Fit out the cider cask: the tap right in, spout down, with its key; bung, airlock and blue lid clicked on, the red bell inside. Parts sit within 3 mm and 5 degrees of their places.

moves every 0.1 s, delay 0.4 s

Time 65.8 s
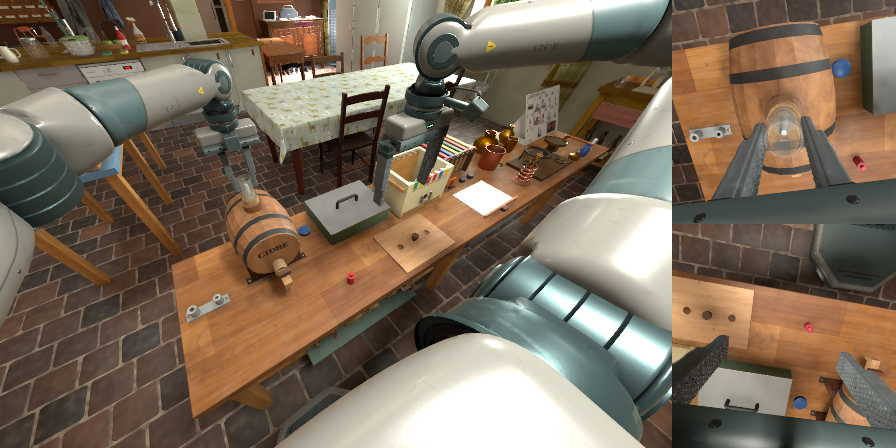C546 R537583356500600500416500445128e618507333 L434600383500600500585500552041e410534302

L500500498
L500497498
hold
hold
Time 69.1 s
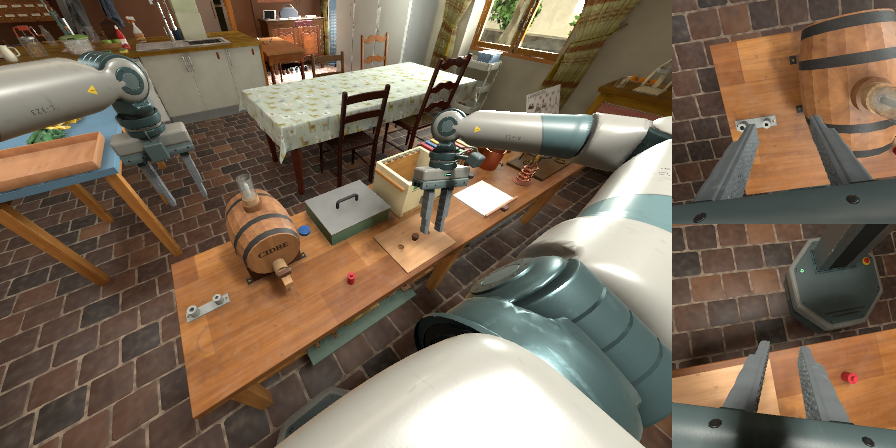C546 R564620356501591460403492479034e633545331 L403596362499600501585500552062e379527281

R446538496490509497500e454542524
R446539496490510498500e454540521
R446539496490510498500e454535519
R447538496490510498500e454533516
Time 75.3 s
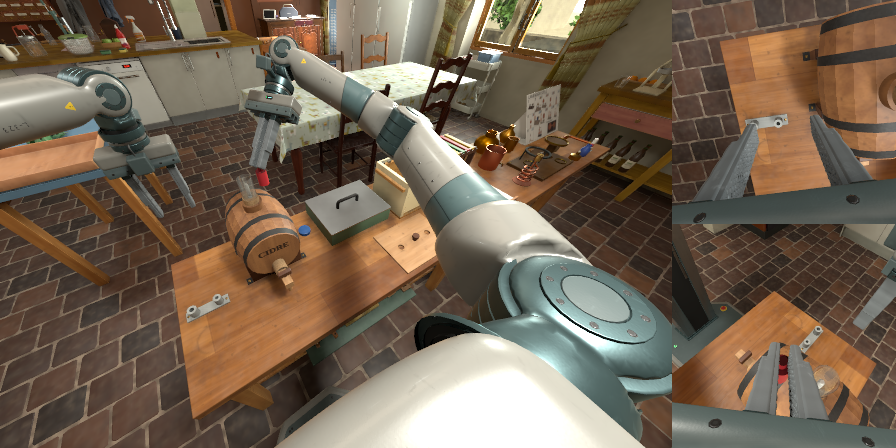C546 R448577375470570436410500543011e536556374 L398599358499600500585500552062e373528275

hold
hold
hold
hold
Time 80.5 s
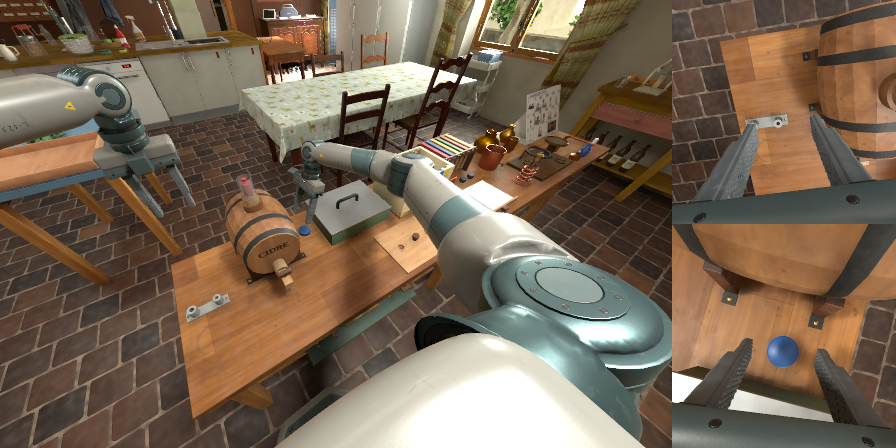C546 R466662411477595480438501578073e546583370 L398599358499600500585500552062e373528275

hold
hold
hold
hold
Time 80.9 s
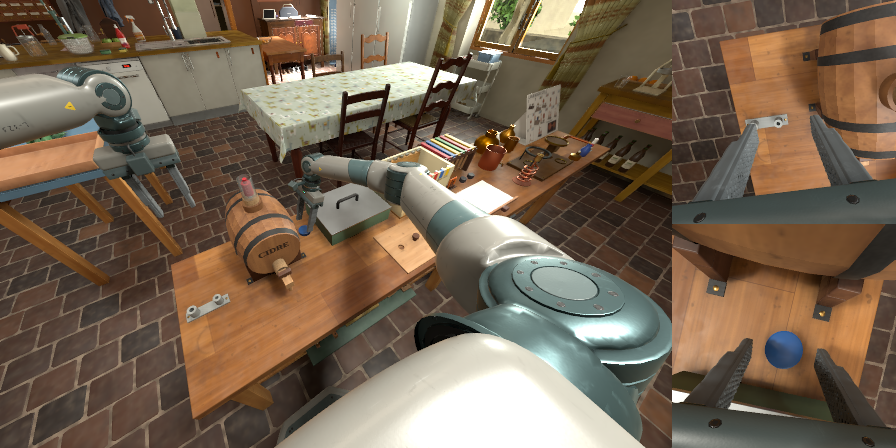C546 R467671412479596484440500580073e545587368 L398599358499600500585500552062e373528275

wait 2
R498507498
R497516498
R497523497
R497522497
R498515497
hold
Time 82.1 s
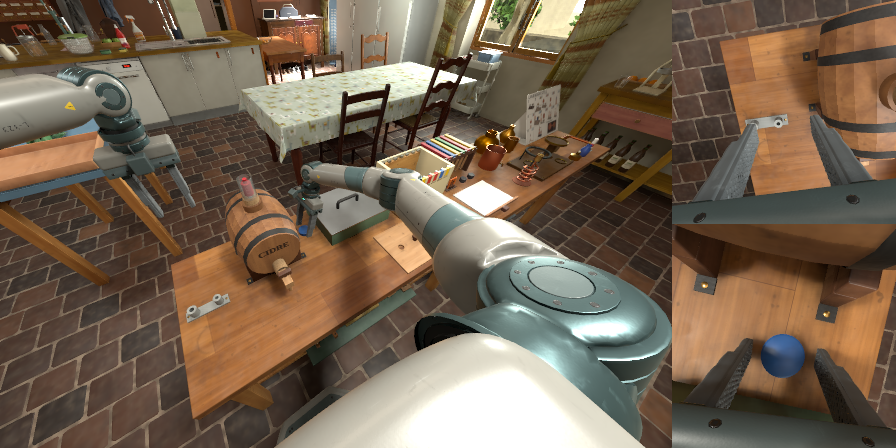C546 R465680411479596484440500580073e541591367 L398599358499600500585500552062e373528275

R500498498501500500490
R500499498501500500490
R500499498500500500490
hold
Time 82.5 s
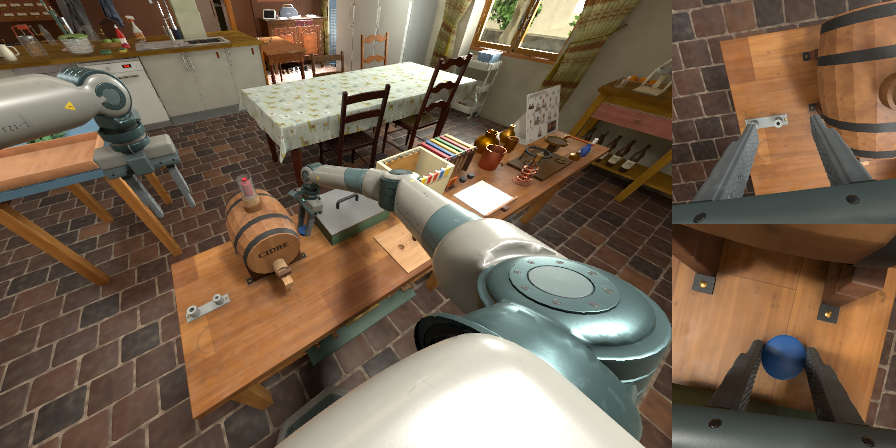C546 R465680411479596484440500580050e541592367 L398599358499600500585500552062e373528275

hold
hold
hold
hold
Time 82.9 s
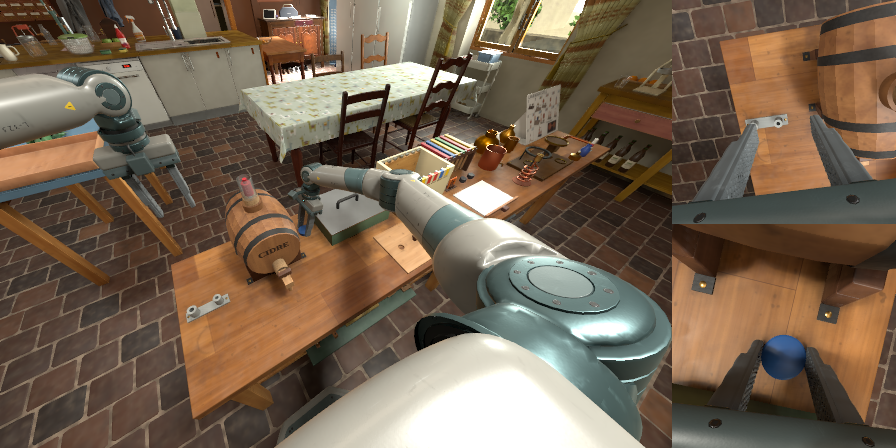C546 R465680411479597485440500580050e541592367 L398599358499600500585500552062e373528275

R501487498
R501474498
R501456496
R501445492500501500500
R501436489e517468510
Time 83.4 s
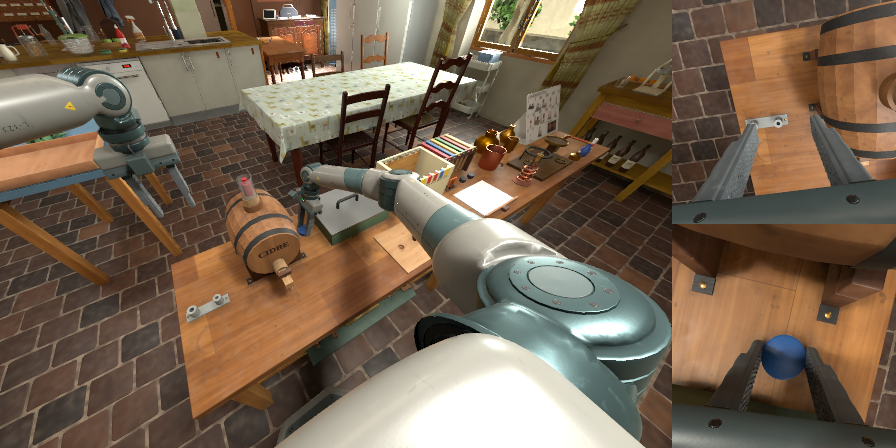C546 R465680411479596484440500580050e541592367 L398599358499600500585500552062e373528275

R500432487500502500500
R498431486
R496431485
R494431485499501500500
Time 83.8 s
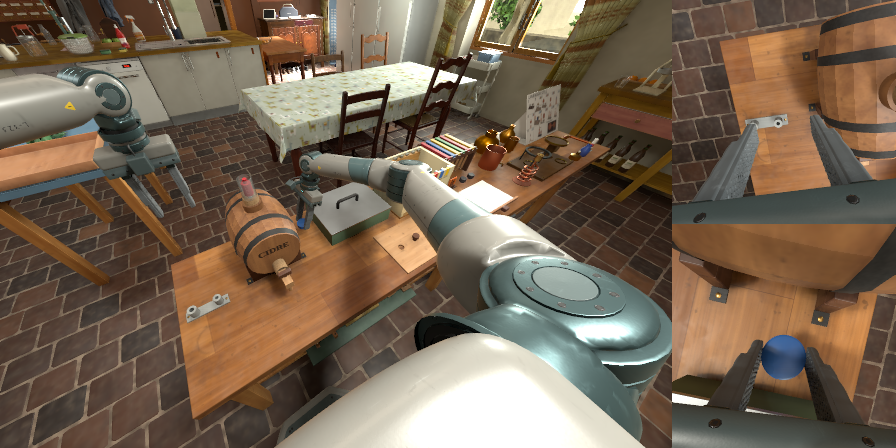C546 R465666410479597485441500581050e546586369 L398599358499600500585500552062e373528275

R493431485499502500500
R491431484
R489432483500502500500
R485433483
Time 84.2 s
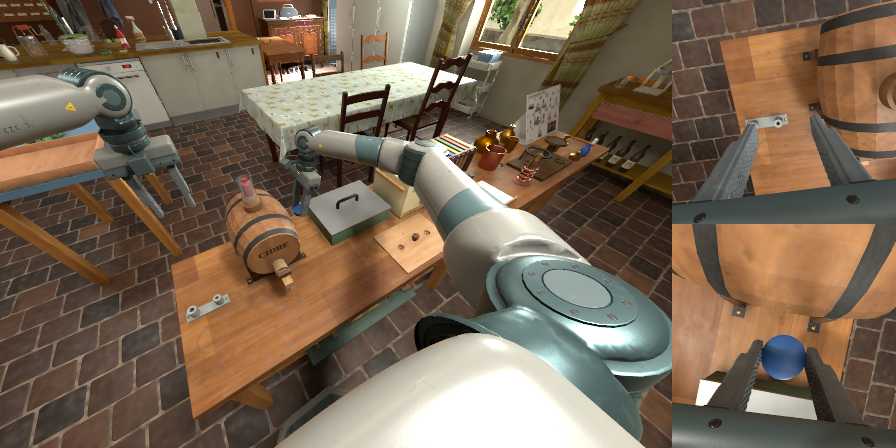C546 R465643405478597486442499582050e553575372 L398599358499600500585500552062e373528275

R482434482500502499500
R479436481
R475437480
R470441478499501500500
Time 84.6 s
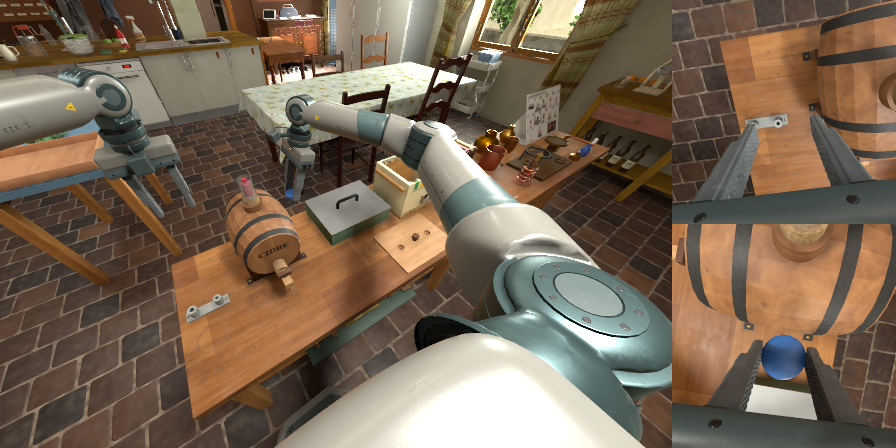C546 R462620401478597486444499583050e554564373 L398599358499600500585500552062e373528275

R464447476
R458461472500502500500
R455475470
R461492473
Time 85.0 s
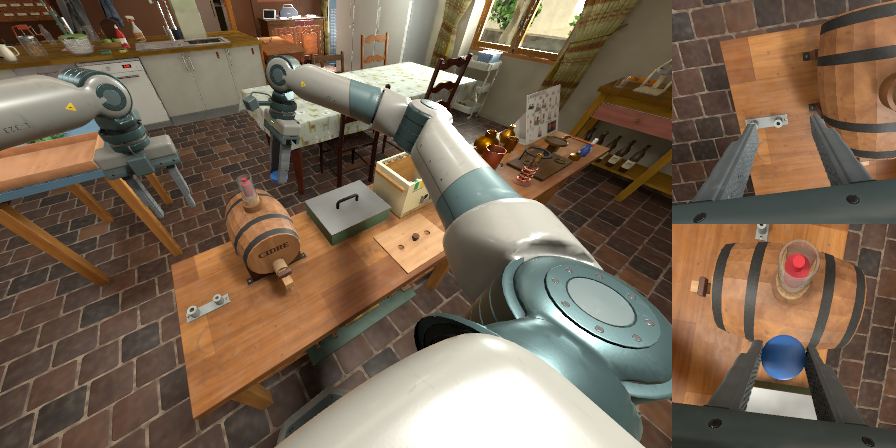C546 R454598395478597486446500584050e548554374 L398599358499600500585500552062e373528275

R472503479
R485506488
hold
hold
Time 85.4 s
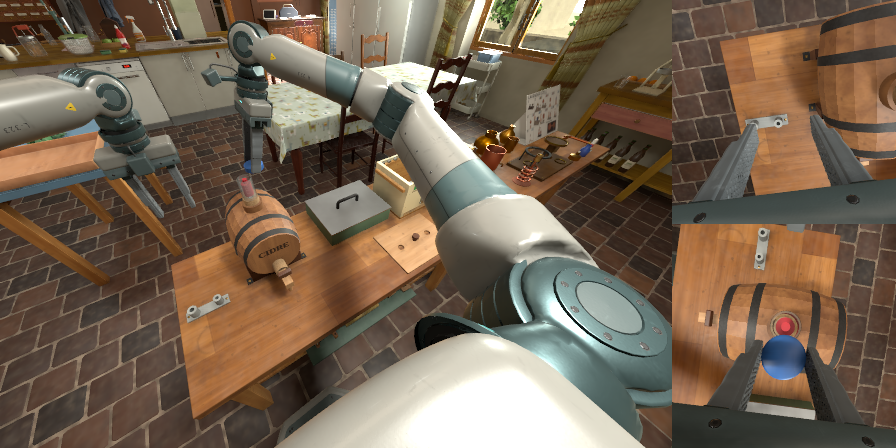C546 R440586386479597486447500585050e535546374 L398599358499600500585500552062e373528276

hold
R500499498
hold
R500503498
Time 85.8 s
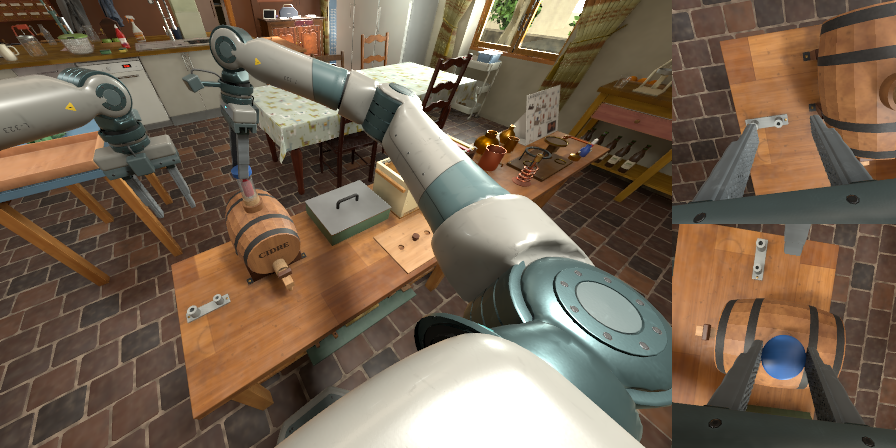C546 R435587382478597487447500585050e529546373 L398599358499600500585500552062e373528275

R500510499500501500500
R501516499
R501519499
R500519499
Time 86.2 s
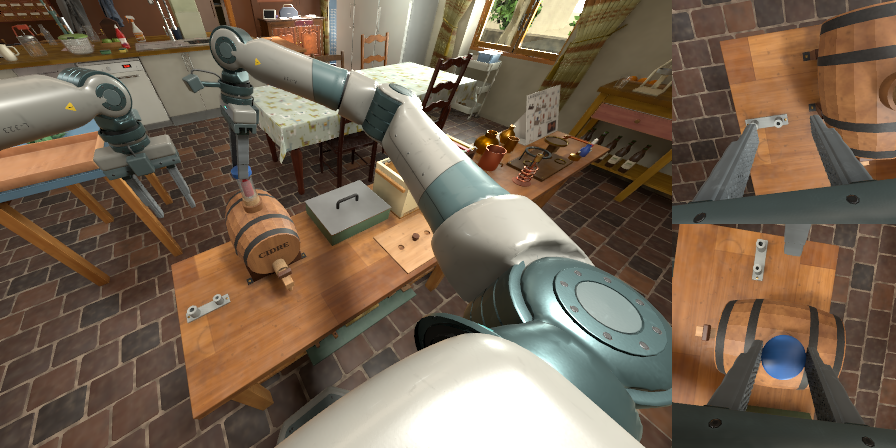C546 R434587382478597486447500585050e529546373 L398599358499600500585500552062e373528275

R500518498
R500516498
hold
hold
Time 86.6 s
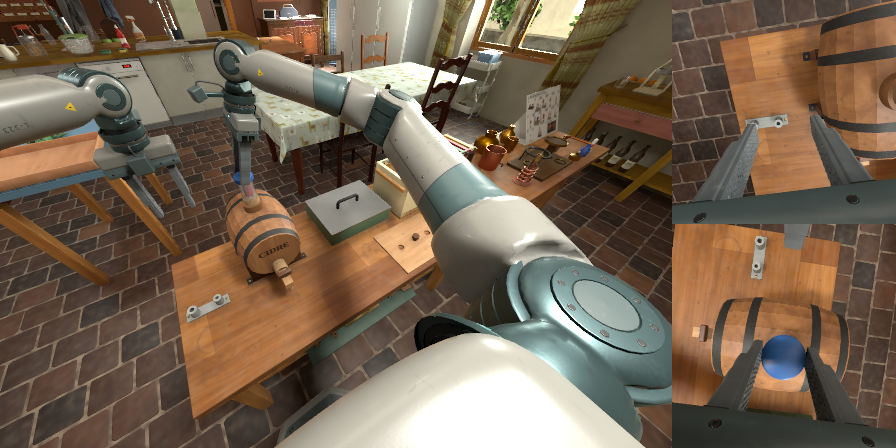C546 R434593382478597486448500585050e530549373 L398599358499600500585500552062e373528275

hold
hold
hold
R500510498
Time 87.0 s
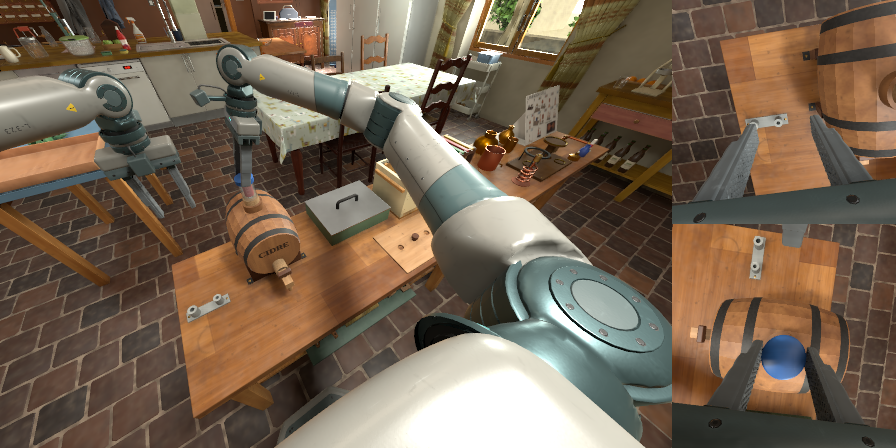C546 R434594383477596487448499585050e530550374 L398599358499600500585500552062e373529277

R500504498
R500500498
R500497498
R500496498
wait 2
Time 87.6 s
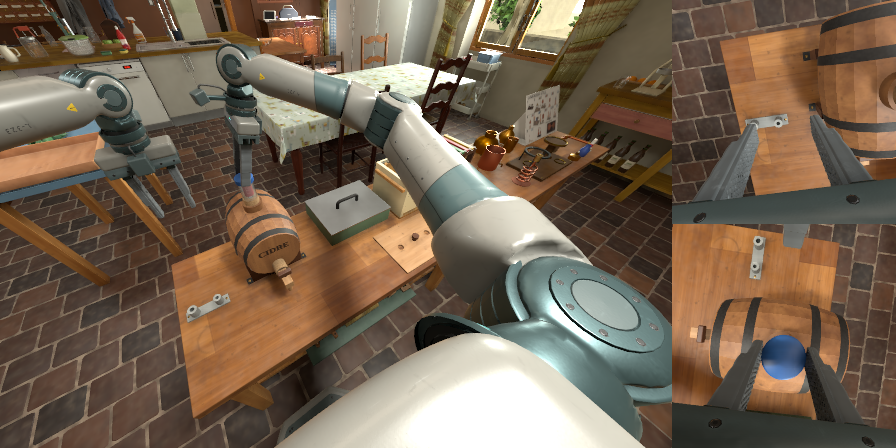C546 R434593383477596487448499585050e530550374 L397600358499600500585500552062e373529276

hold
hold
R500496498499500500521
hold
hold
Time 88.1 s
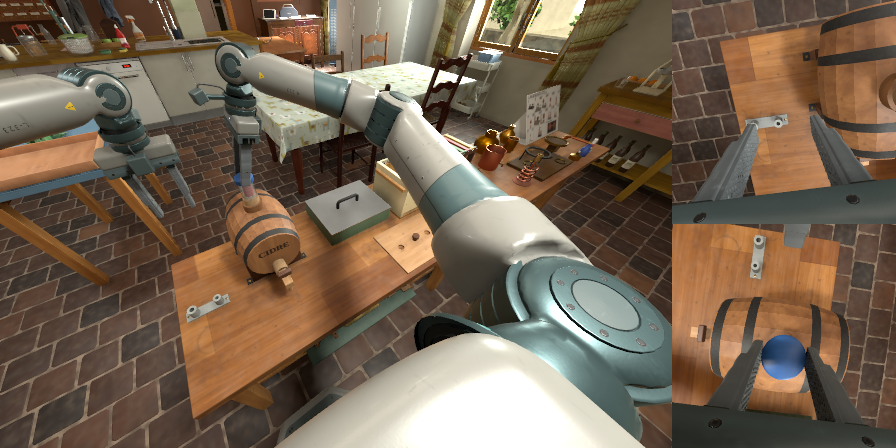C546 R434593382478597487448500585050e530550373 L398599358499600500585500552062e373528275

hold
R501495499
R501485498
R506474490
R514468475e510483501
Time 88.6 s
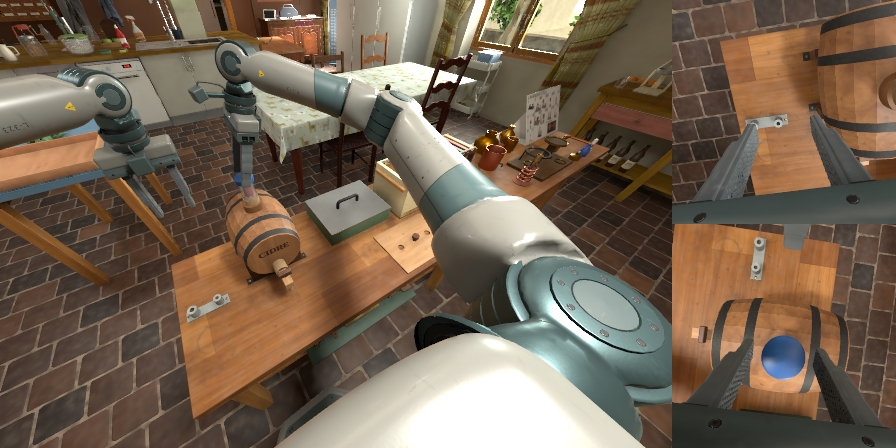C546 R434592382477596486448500585071e530549373 L398599358499600500585500552062e373528275

R523468463e520485502
R528471456e524487502
R527475458e520490501
R521480466e514490500
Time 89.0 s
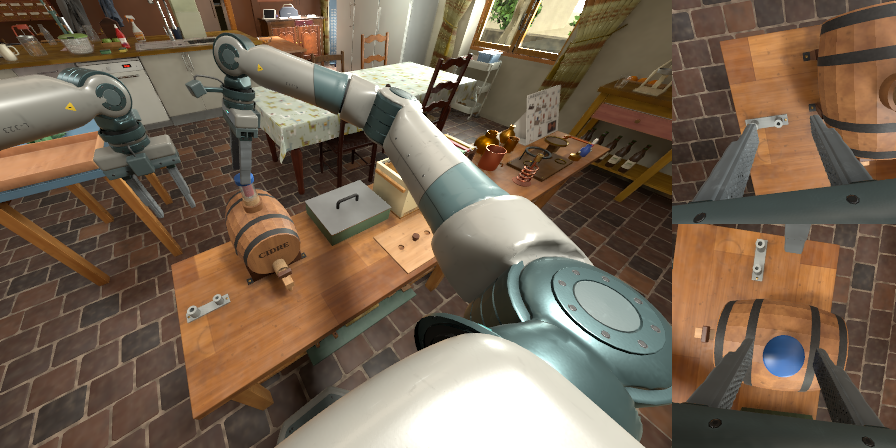C546 R435589381478596486448500585071e530547373 L398599358499600500585500552062e373528275

R513486477e507495500
Re503498500
R502497494
R501499497
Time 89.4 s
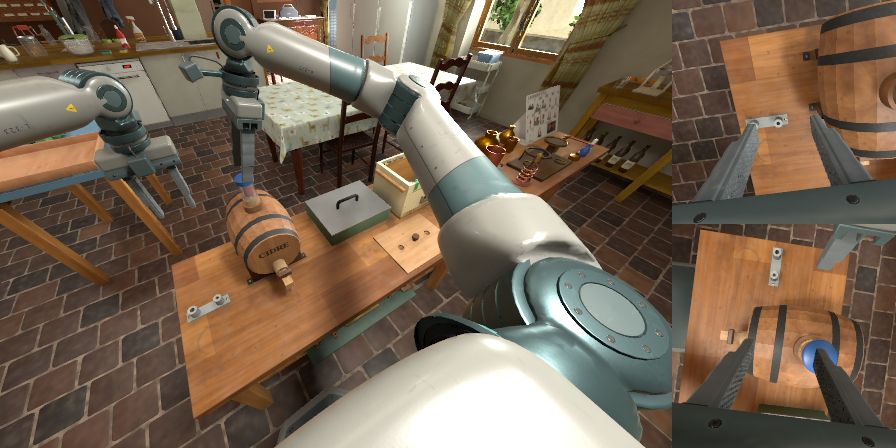C546 R443579369477596487448499586071e538542374 L398600358499600500585500552062e373528276

hold
hold
hold
hold
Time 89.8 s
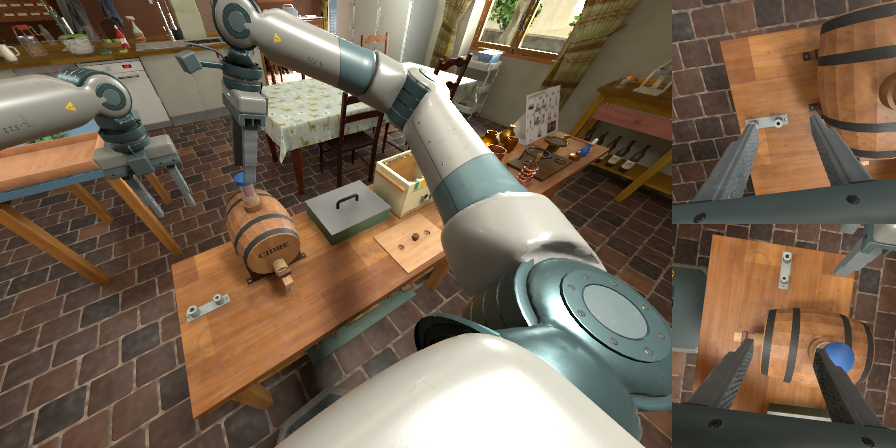C546 R446575363477596486448500585071e541540374 L398599358499600500585500552062e373528276

hold
hold
hold
hold
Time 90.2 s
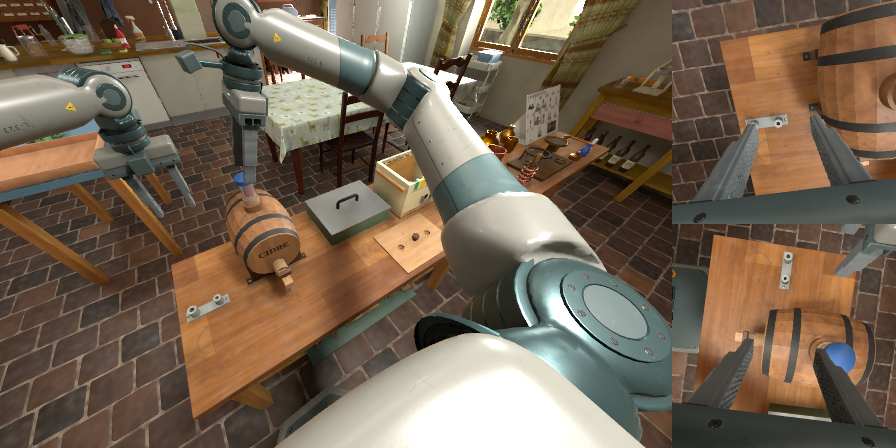C546 R446575363478596486448500585071e541540374 L398599358499600500585500552062e373528276

hold
hold
hold
hold
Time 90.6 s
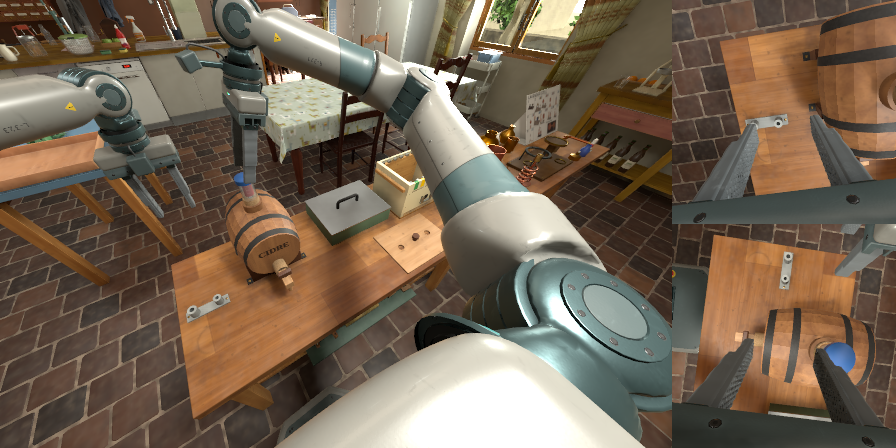C546 R446575363478596486448500585071e541540374 L398599358499600500585500552062e373528276

done
